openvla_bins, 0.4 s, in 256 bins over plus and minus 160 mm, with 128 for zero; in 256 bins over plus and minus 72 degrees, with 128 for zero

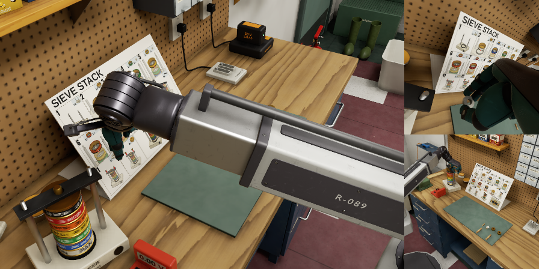R -178 32 821, 1 76 65, -33 -61 72, 15, tips 16 32 122, 23 62 122, 6 62 123, -8 29 64, -17 31 57. Base. Camera 794, 0 -77 -64

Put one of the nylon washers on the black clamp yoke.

75 147 80 128 115 117 1 128 128 128 128 128 128 128 128 128 128 128 128 128 128 128 128 128 128
